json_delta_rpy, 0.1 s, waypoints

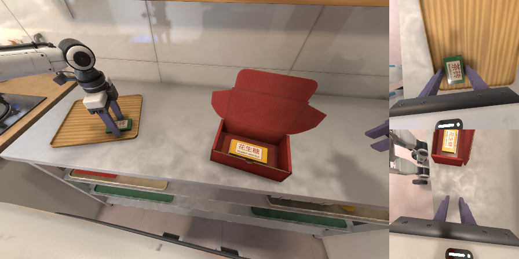R 442 -381 146, 4 26 -97, 99 -15 0, 30. L 454 374 19, 0 0 -100, 92 38 0, 71. Base. Head 12 50. Camera 145 15 437, 63 13 -77, 20 -98 0

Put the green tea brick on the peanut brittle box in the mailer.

{"right": {"position": {"x": -0.3, "y": 0.3, "z": -0.4}, "rotation": {"roll": -0.2, "pitch": -0.1, "yaw": 0.3}}, "left": {"position": {"x": -0.1, "y": 0.0, "z": 0.2}, "grip": 0.37}, "base": {"forward": -0.1, "left": 0.0, "turn_left": 0.0}, "head": {"pan": -0.4, "tilt": -0.3}}
